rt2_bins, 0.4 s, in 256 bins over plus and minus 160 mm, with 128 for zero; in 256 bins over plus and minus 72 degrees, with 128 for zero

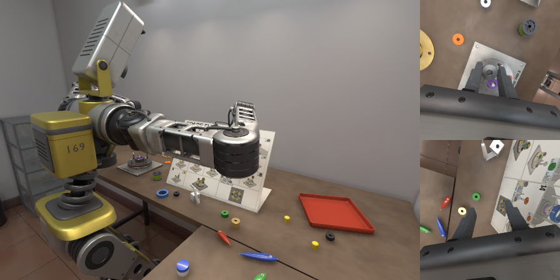R 298 -357 147, -10 14 -98, 83 56 0, 54. L 330 162 115, 8 -33 -94, -97 -24 0, 29. Base. Camera -273 -723 453, 75 60 -28, 63 -78 1

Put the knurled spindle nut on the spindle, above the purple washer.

0 128 128 128 128 128 128 129 110 149 121 128 128 128 254 128 128 128
